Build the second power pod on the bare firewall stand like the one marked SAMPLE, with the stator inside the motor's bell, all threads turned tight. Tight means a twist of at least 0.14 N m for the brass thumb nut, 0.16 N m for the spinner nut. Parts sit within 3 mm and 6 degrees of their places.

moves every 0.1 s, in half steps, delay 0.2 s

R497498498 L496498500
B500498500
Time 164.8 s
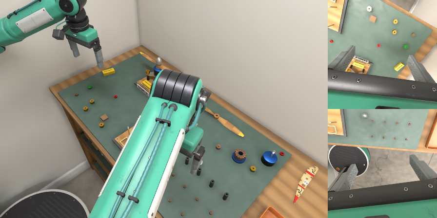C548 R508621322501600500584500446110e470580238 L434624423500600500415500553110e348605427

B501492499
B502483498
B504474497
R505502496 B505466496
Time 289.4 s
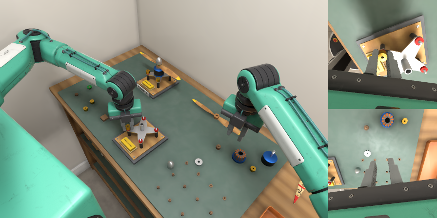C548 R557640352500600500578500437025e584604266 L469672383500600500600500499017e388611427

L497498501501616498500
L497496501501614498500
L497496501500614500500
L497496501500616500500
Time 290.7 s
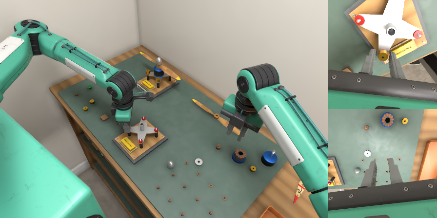C548 R557640352500600500578500437025e584604266 L469672383500600500512500401028e388605427

L498498499500386500500
L499498497500386500500e501514498
L498500499500384500500
L498498499500384500500
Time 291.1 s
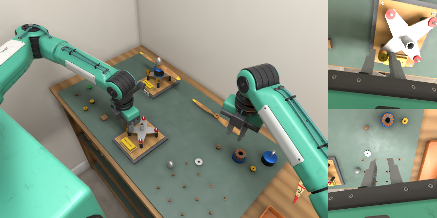C548 R557640352500600500578500437025e584604266 L469672383500600500581500441028e388608427

L498500499500384500500e501512498
L498498499500386500500
L498498499500384500500
L498498499500384500500
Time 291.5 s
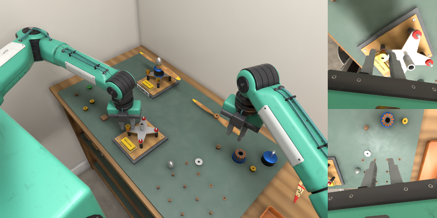C548 R557640352500600500578500437025e584604266 L469672383500600500598500519028e387611427

L498500499500384500500
L499498497500386500500
L497500496500386500500e499516497
L498498499500384500500
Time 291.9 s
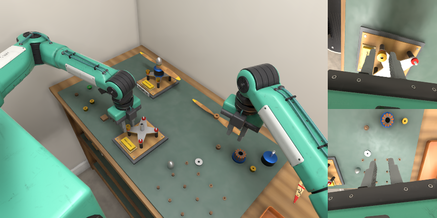C548 R557640352500600500578500437025e584604266 L469672383501600500552500585028e387615426

L498498499500384500500
L498498499500384500500
L498500499500386500500e502514496
L499500497500386500500
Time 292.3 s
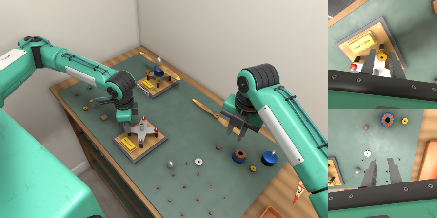C548 R557640352500600500578500437025e584604266 L469672383501600500472500596028e386619425

L499498497500384500500
L498498499500384500500
L498498499500384500500
L498498499500386500500e498520495
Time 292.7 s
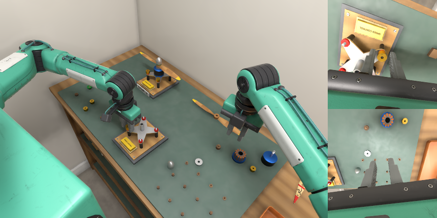C548 R557640352500600500578500437025e584604266 L469672383500600500411500545028e386623424

L499500497500384500500
L498498499500384500500
L496500498500392500500e501518494
L498498499501430498500
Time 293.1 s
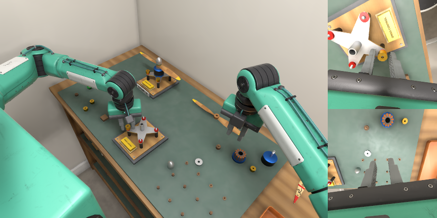C548 R557640352500600500578500437025e584604266 L469672383500600500406500465028e386628423

hold
L498498499500496500500
L498498499500500500471
hold
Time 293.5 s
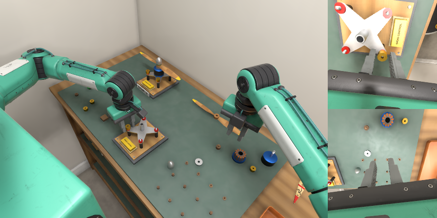C548 R557640352500600500578500437025e584604266 L469672383501600500422500438028e386629422

hold
hold
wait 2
L498498499500546500500
L498498499500592500500
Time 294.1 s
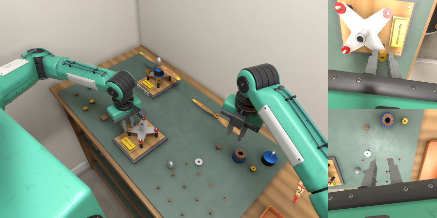C548 R557640352500600500578500437025e584604266 L469672383501600500422500438019e386629422

L498498499500614500500
L498498499500616500500e503474508
L498498499500616500500
L496498498500616500500
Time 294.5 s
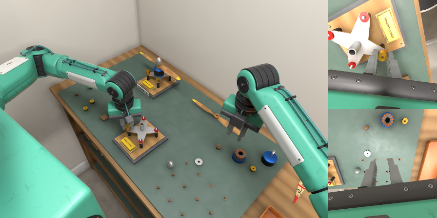C548 R557640352500600500578500437025e584604266 L469672383500600500400500505019e386625424

L496498498500616500500
L496498498500614500500e502478505
L496498498500614500500
L496498498500616500500
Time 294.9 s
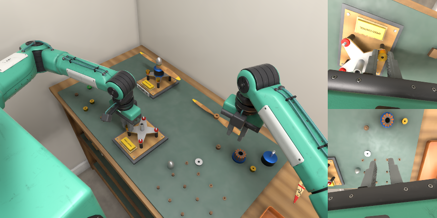C548 R558640352500600500578500437025e584604266 L469672383500600500436500577019e386621425

L496498500500616500500
L496498500500616500500e502476505
L496498500500616500500
L496498500500616500500
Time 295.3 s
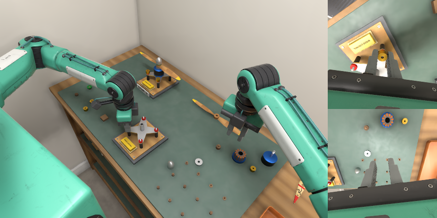C548 R558640352500600500578500437025e584604266 L469672383500600500513500599019e387617426

L496498500500616500500
L496498500500614500500
L497498501500614500500e503480504
L497498501500616500500
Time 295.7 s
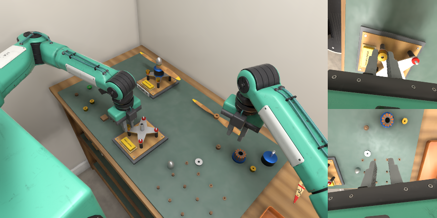C548 R558640352500600500578500437025e584604266 L469672383500600500582500557019e387613426

L497498501500616500500
L497498501500616500500
L497498501500616500500
L497498501500616500500e505478503
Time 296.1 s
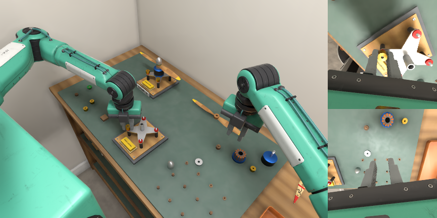C548 R558640352500600500578500437025e584604266 L469672383500600500598500478019e388610427

L497498501500616500500
L497498501501614498500
L497498501501614498500
L497498501500608500510
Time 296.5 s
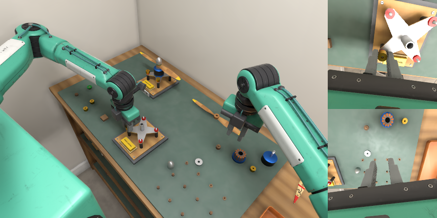C548 R558640352500600500578500437025e584604266 L469672383500600500550500414019e388606427

L497498501500570500500
L497498501500528500500
hold
hold
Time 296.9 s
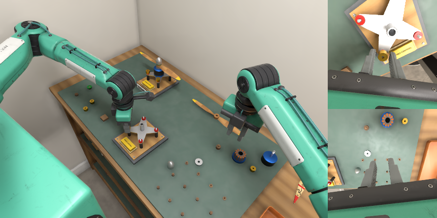C548 R557640352500600500578500437025e584604266 L469672383500600500501500400029e388605427

hold
L499498497500454500500
L499498497500408500500e500506500
L498498499500386500500
L498498499502386501500
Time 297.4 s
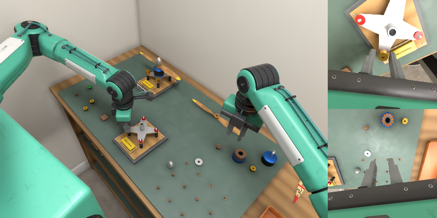C548 R557640352500600500578500437025e584604266 L469672383500600500522500402029e388606427

L498500499502386501500
L498500499501384498500
L498498499501384498500e496514498
L496498498500384500500
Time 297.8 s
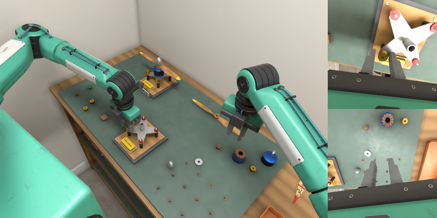C548 R557640352500600500578500437025e584604266 L469672383500600500586500449029e388609427

L499498497500384500500
L498500499500384500500e501512498
L498500499500384500500
L498498499500386500500
